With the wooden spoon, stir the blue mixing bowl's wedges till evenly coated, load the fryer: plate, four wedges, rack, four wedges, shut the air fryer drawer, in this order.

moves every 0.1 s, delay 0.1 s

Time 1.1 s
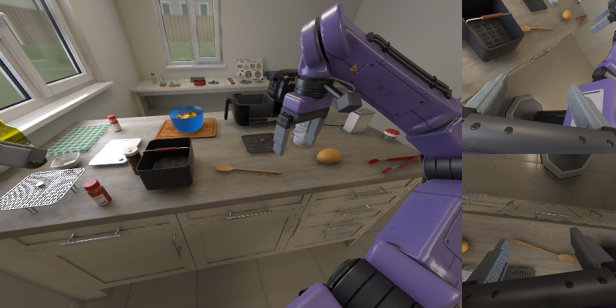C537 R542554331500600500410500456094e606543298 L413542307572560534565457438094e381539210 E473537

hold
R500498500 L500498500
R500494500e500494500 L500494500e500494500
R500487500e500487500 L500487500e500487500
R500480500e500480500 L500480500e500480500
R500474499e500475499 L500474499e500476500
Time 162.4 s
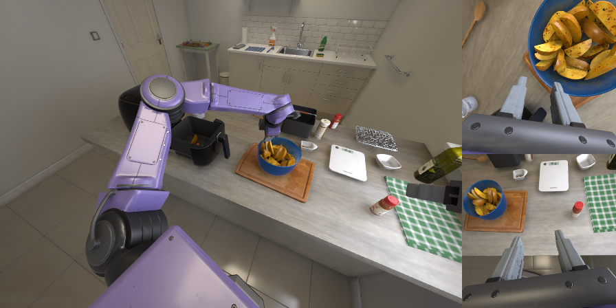C546 R601569290519577561596500471050e622561186 L543611388504590543495543410039e463543339 E538546

L510511505493520509500
L509510505494521508500
L509510505494521508500
L509511505494520508500
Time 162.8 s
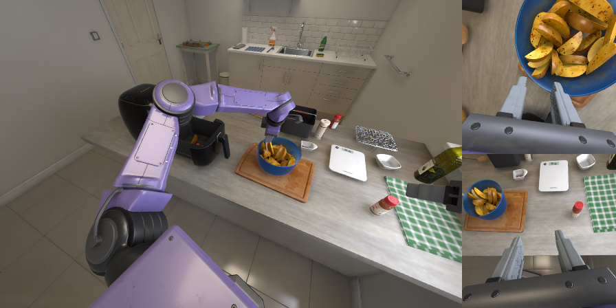C546 R601569290519577561596500471050e622561186 L546615390504594534469534411039e468547340 E538546

L509511505494520508500
L509511505494520508500
L509510505494520508500
L509510505494521509500
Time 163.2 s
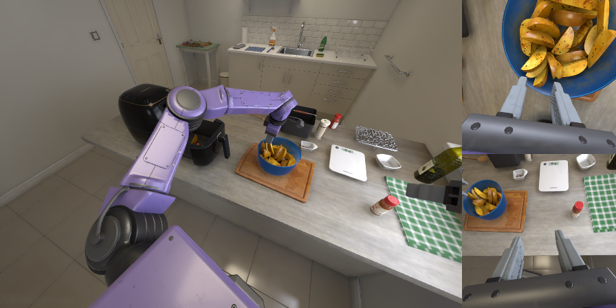C546 R601569290519577561596500470050e622561186 L550619392501597525442521422039e476551339 E538546

L508510505493521509500
L508510506493521508500
L509510506494520508500
L508509506495519508500
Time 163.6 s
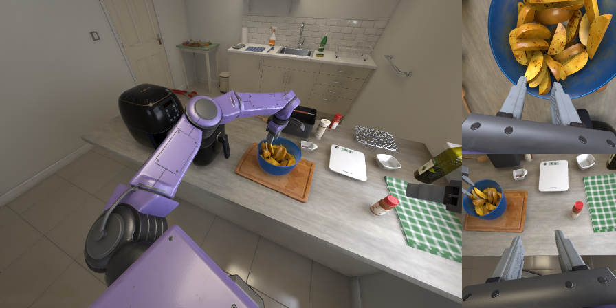C546 R601569290519577561596500470050e622561186 L553623394496598517422508438039e486557337 E538546

L507508505495517507500
L504505503497511504500
hold
hold
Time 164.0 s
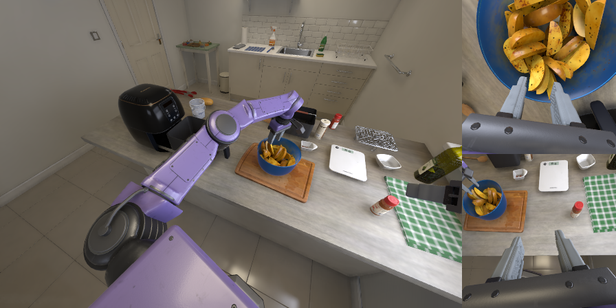C546 R601569290519577561596500471050e622561186 L555625395493599514413500450039e494563334 E538546

hold
hold
L500511501
L500521502
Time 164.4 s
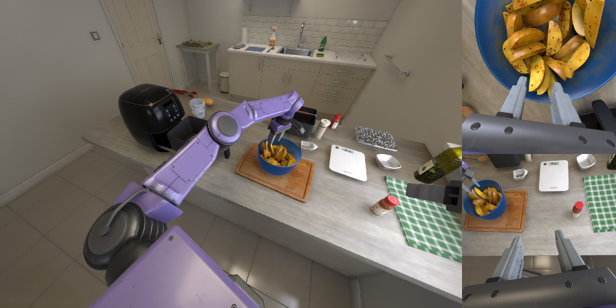C546 R601569290519577561596500471050e622561186 L555626395493599514413501450039e495563334 E538546

L499528502
L498527503
L497524503
L498519503
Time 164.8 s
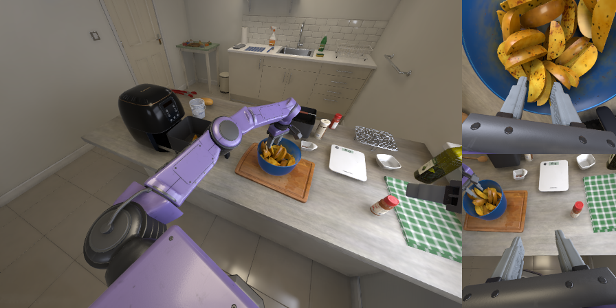C546 R601569290519577561596500471050e622561186 L554634396493599514413500450039e495569334 E538546

L499512501
hold
hold
hold
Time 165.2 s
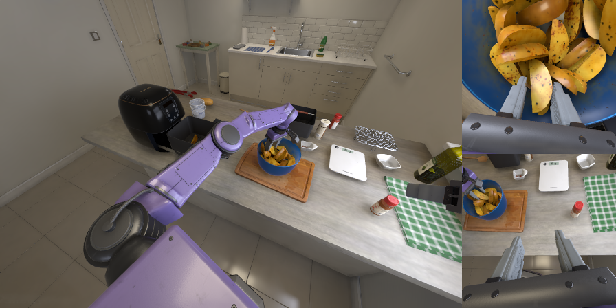C546 R601569290519577562596500471050e622561186 L554638396493599514413501450039e496571334 E538546

hold
L500500501500500500497
hold
L500500501500500500497
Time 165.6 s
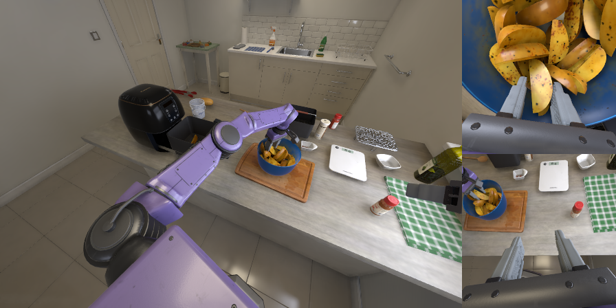C546 R601569290519577561596500471050e622561186 L554638397493599514413500450036e496571334 E538546

hold
L500500500500500500497
hold
L499501500500500500497
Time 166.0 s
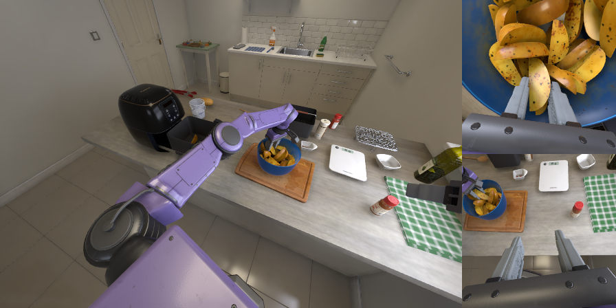C546 R601569290519577561596500471050e622561186 L554638397493599514413500450032e496571334 E538546

hold
hold
hold
L500499500
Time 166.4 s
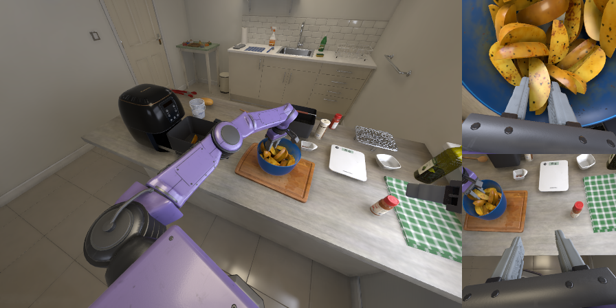C546 R601569290519577562596500471050e622561186 L554638397493599514413501450032e496571334 E538546

L500496500
L500489499
L501480498500500501497
L501469497500500500497
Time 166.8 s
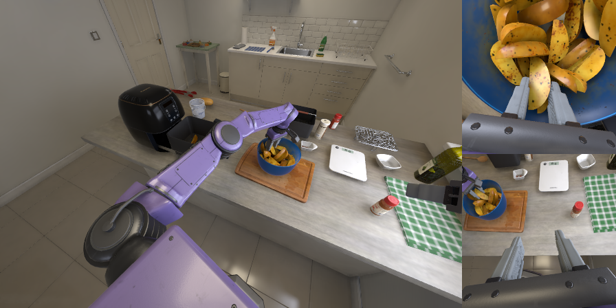C546 R601569290519577561596500471050e622561186 L554636396493599514413500450031e495569334 E538546

L502458495
L502450494
L502445492
L500449492501496499500
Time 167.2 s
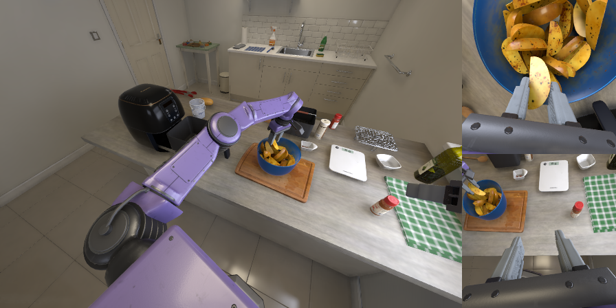C546 R601569290519577561596500471050e622561186 L555621395493599514413501450031e494560334 E538546

L497458492502490497500
L493471493503485494500
L490483495503482492500
L488492495504481491500
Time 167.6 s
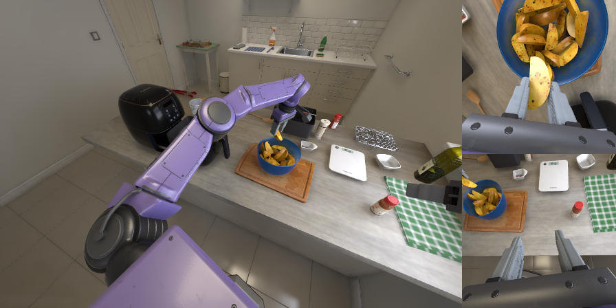C546 R601569290519577562596500471050e622561186 L554607392495599516420506440031e486550335 E538546

L489496495504480491500
L489498495504480491500
L490498495504480492500
L489498496504481492500
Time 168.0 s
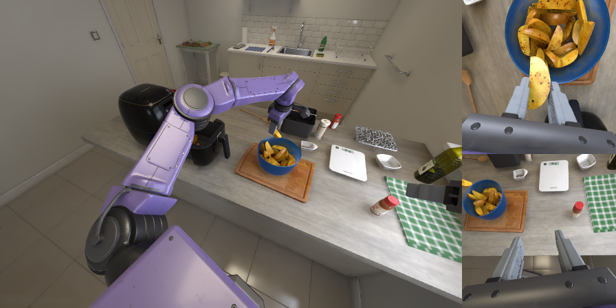C546 R601569290519577561596500471050e622561186 L549605390503598522441519421031e475546338 E538546

L489498496503481492500
L488498497504480491500
L488499496504480491500
L489498496504480491500
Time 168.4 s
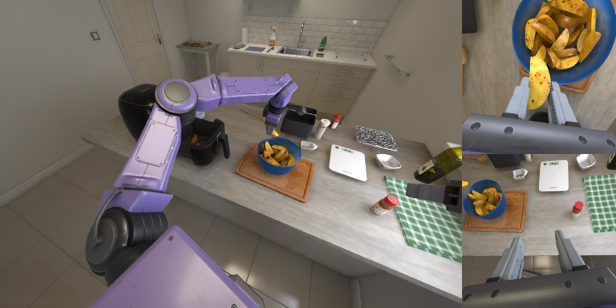C546 R601569290519577561596500471050e622561186 L546605389506596527461527412031e465544339 E538546

L489498496504480492500
L489498496504480492500
L488498496504480492500
L488498496504480492500
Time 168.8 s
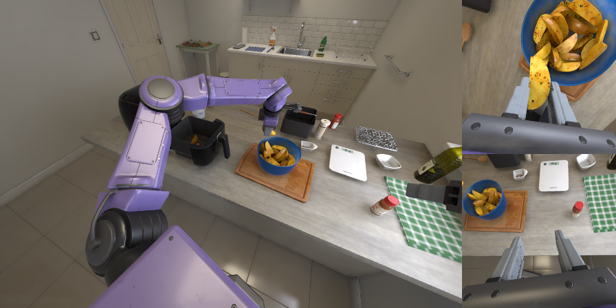C546 R601569290519577561596500471050e622561186 L541604388509593534490535407031e458543339 E538546

L488497497504480491500
L488498496504480491500
L488498496504480492497
L487498496504480492500
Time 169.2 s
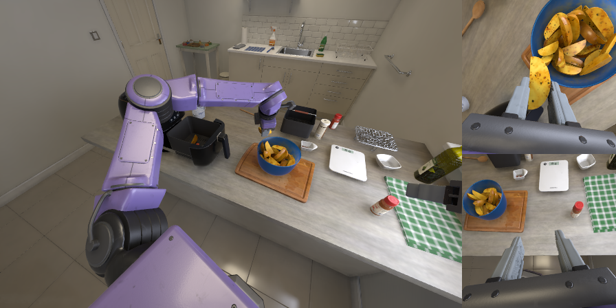C546 R601569290519577561596500471050e622561186 L537603387510591540514539409031e452542339 E538546

L488497496504480492500
L487498496504480492500
L487498496504480492500
L487498496504480492500
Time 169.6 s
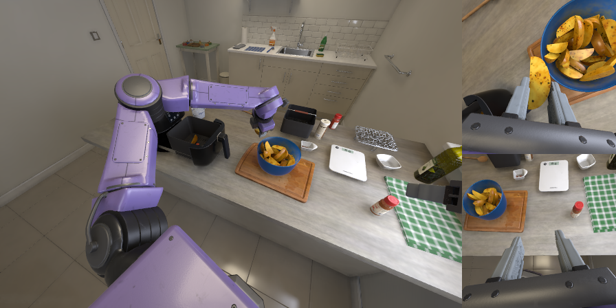C546 R601569290519577561596500471050e622561186 L533603385508588547540540418031e448542338 E538546

L487498496504480492500
L487498496504481492500
L487498496505480491500
L487498496505480492500
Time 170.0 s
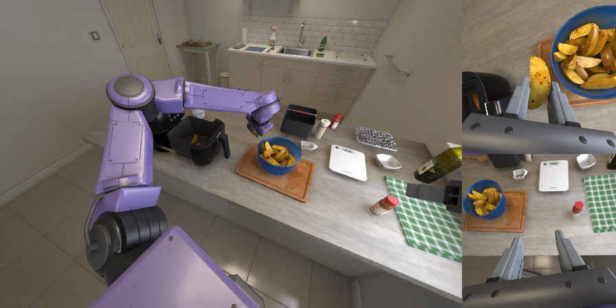C546 R601569290519577561596500471050e622561186 L528602384505585553562539432031e444541338 E538546

L487498496504480492500
L487497496504480492500
L487498496504480492500
L487498495504481492500
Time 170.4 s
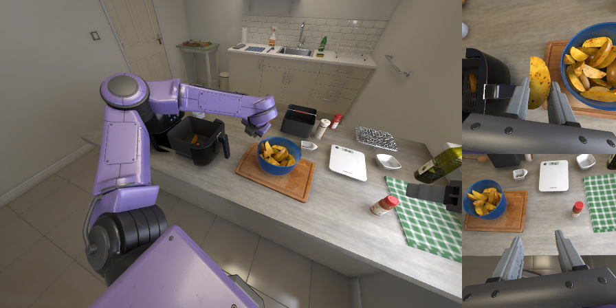C546 R601569290519577561596500471050e622561186 L524601383500581558581534452031e442541337 E538546

L488498496504483493500
L491498497503487494500
L495499498502492497500
hold
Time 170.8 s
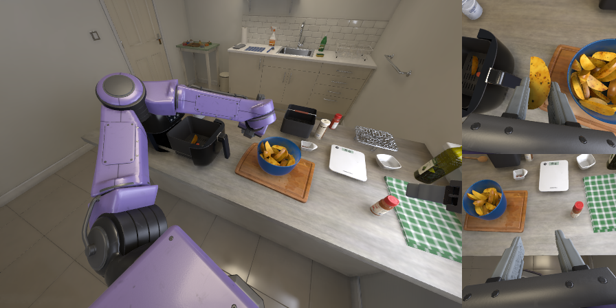C546 R601569290519577561596500471050e622561186 L520601381495579561591529471031e441541337 E538546

hold
hold
L489501507498503499500
L477502515496505498500
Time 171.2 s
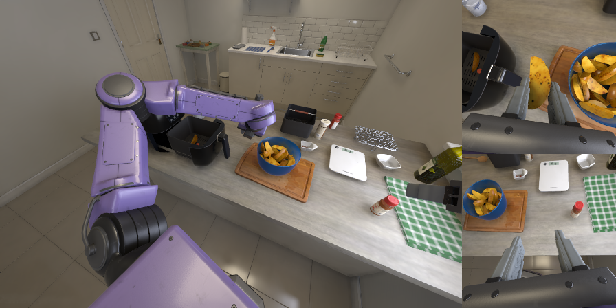C546 R601569290519577561596500471050e622561186 L519601381494579561592528472031e440541337 E538546

L463503525494507496500
L454504531492509495500
L449505535491510495500
L448505536491511495500
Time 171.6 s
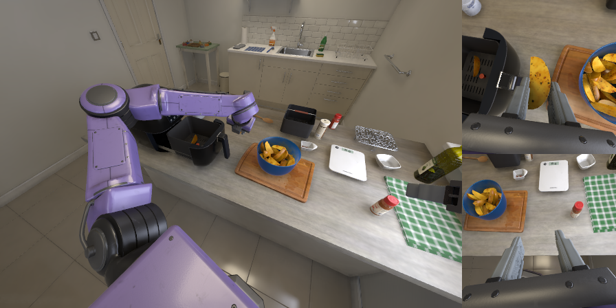C546 R601569290519577562596500471050e622561186 L507602390503584555590521462031e423551334 E538546

L448505535492511495500
L448504535492511495500
L448504535492511495500
L448506535491511496500
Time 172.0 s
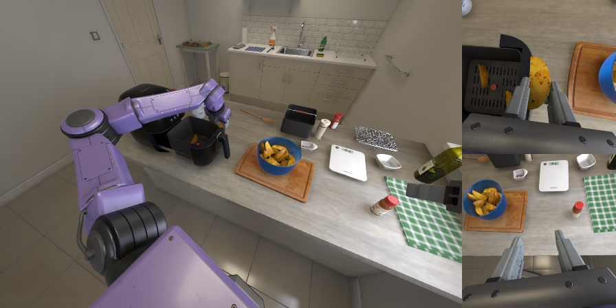C546 R601569290519577562596500471050e622561186 L488603403516588544585511448031e411562330 E538546

L452514532492510496500
L459525528493509497500
L473541518496506498500
L487552509
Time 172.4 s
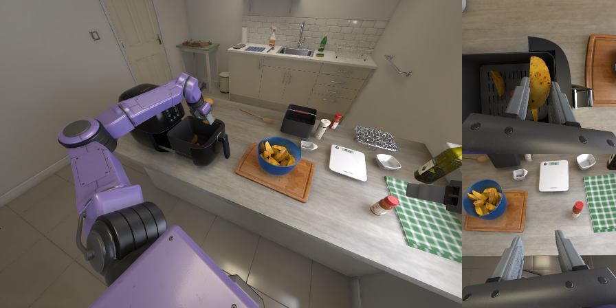C546 R601569290519577562596500471050e622561186 L472610415525591532578501437031e409565329 E538546

L496559502
L500559500
L500552500
L500543500
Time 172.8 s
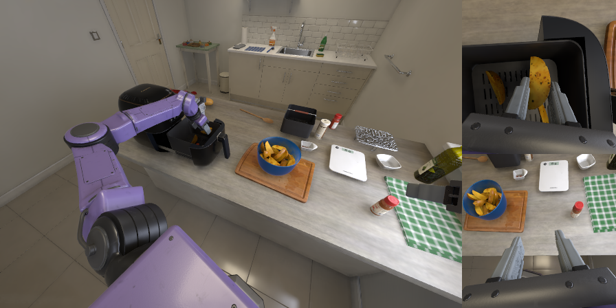C546 R601569290519577561596500471050e622561186 L470630416526591531577500436031e410568330 E538546

L501532500
L501525499
L501515499
hold
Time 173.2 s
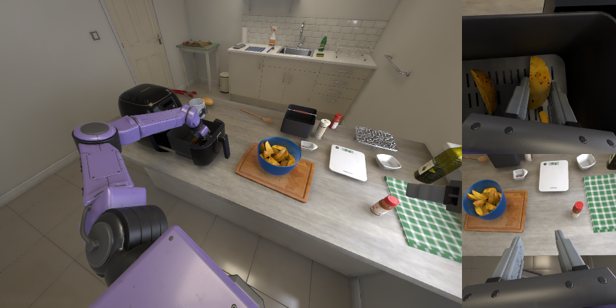C546 R601569290519577561596500471050e622561186 L470642416526591531577500436031e412568331 E538546

hold
hold
L500499500500500500514
hold
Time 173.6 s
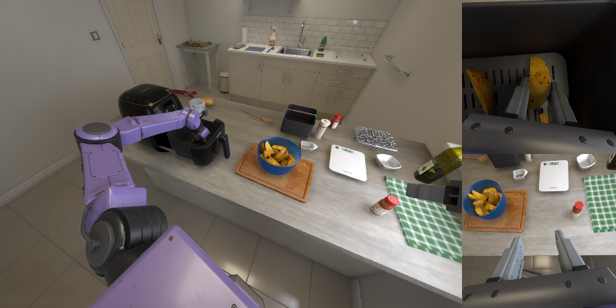C546 R601569290519577561596500471050e622561186 L470643416526591532577500436036e412568331 E538546

hold
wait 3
L500498499
L500487499
L500472500
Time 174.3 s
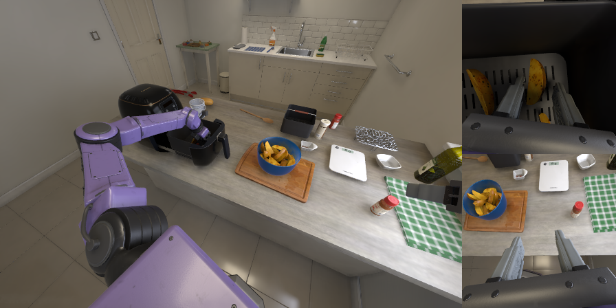C546 R601569290519577561596500471050e622561186 L470642416526591532577500436045e412568331 E538546

L500455500
L500443500
L500436499
L502435498500500500497
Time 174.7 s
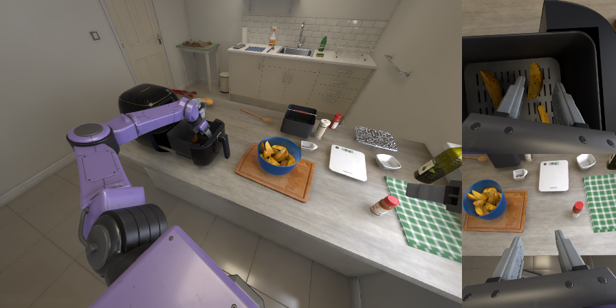C546 R601569290519577561596500471050e622561186 L470626416526591532577500436045e409567329 E538546

L512441492502498502500
L524450485504496504497
L538465476507493506497
L547478471509492508497
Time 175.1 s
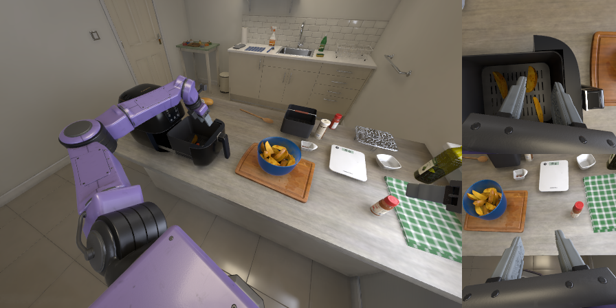C546 R601569290519577561596500471050e622561186 L475606413523591535579504439039e410563329 E538546

L553487468510491509497
L554490467510491509500
L553492466509491508500
L553491466509491508500
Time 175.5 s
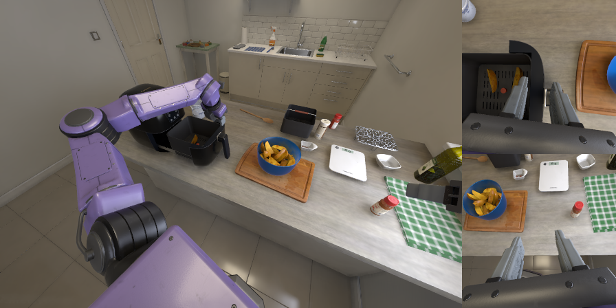C546 R601569290519577561596500470050e622561186 L493601401508587548584520449036e418553332 E538546

L553491466509491508500
L553490467510491508500
L552490467510491508500
L550491468509491508500
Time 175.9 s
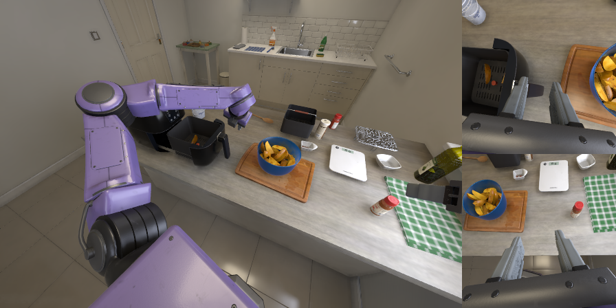C546 R601569290519577561596500470050e622561186 L512597389493581558586534462036e438539335 E538546

L542492472507493506500
L532494479506495505500
L518496488
L507498495
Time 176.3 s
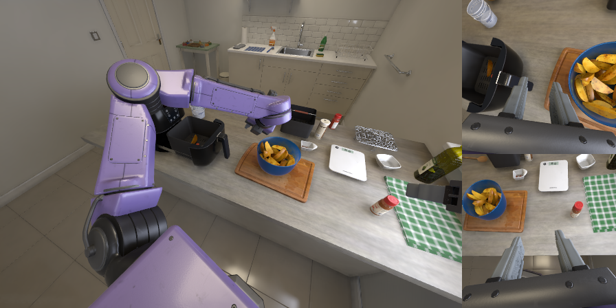C546 R601569290519577561596500470050e622561186 L526595380482574565586544473036e456532334 E538546

hold
hold
hold
L508506503496505499497
